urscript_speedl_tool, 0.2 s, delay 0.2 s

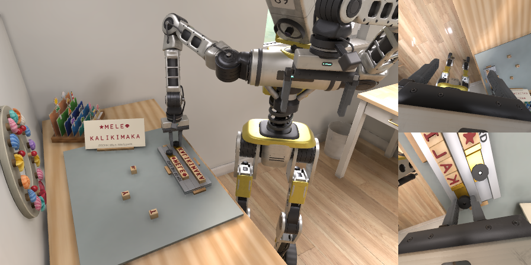R -99 719 1029, 0 100 0, -96 0 -28, 26. L 248 291 551, 0 100 0, -99 0 16, 110. Base. Camera 766, 0 54 84, 100 0 0

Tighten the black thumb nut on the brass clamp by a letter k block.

speedl(in_tool([0.000, 0.000, 0.000, 0.00, 0.00, 1.98]), a=5) # right
rq_move(255) # right
speedl(in_tool([0.000, 0.000, 0.000, 0.00, 0.00, 0.00]), a=5) # left
rq_move(0) # left
set_base([0.000, 0.000, 0.00])
